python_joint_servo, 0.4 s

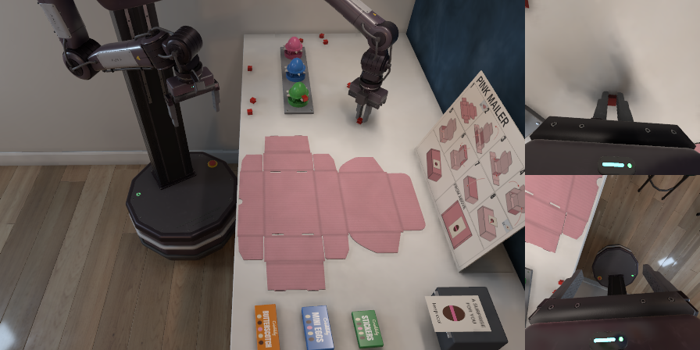R joints 2 -2 -36 110 -1 -113 37, 375 1 985, 0 0 -100, 0 -100 0, 110. L joints 46 47 -55 31 -65 -14 -10, 478 531 820, 0 0 -100, 95 30 0, 15. Torso joints 869. Base. Camera 1199 -263 1698, -57 33 -75, 50 86 -1
right.servo_j([0.043, -0.039, -0.631, 1.919, -0.018, -1.975, 0.648])
right.gripper.move(0.110)
left.servo_j([0.801, 0.819, -0.968, 0.547, -1.132, -0.243, -0.173])
left.gripper.move(0.015)
torso.move(0.869)
base.move(0.000, 0.000, 0.000)

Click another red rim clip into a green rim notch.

left.servo_j([0.784, 0.854, -0.953, 0.620, -1.152, -0.254, -0.137])
left.gripper.move(0.000)
